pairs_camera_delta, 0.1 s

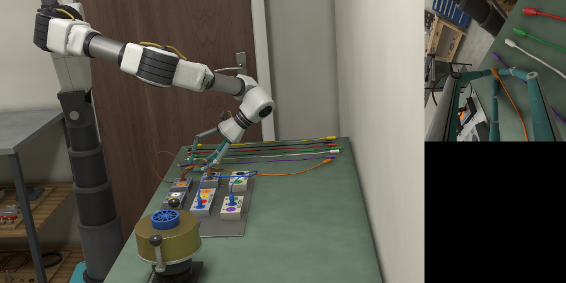R -55 78 1861, -69 67 27, 72 67 18, 21, tips 0 -17 199, 15 7 199, -16 7 199. Base. Camera 664, -11 -94 -31

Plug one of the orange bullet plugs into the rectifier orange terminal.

position x=-1 y=+3 z=+1 rotation rx=-0.1 ry=+0.0 rz=+0.0 grip=+3 index index_x=-4 index_y=+3 index_z=+2 middle middle_x=+4 middle_y=+3 middle_z=+2 | base forward=+0 left=+0 turn_left=+0.0
